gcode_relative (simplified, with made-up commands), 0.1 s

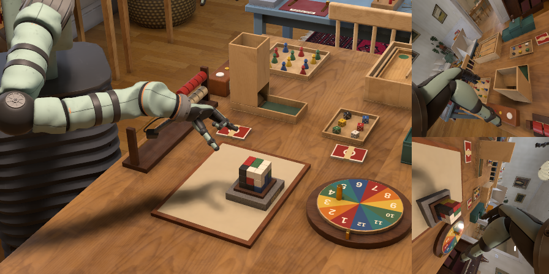R 365 -503 203, 55 -57 -61, 71 70 -1, 57, tips 13 -9 104, 13 85 105, 5 37 62. L 513 -3 337, 0 0 -100, -100 0 0, 81, tips 13 10 103, 18 -89 104, 3 -89 105. Base. Camera -13 -1770 1038, 21 82 -53, 96 -28 -5

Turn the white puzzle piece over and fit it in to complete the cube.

G4 P0
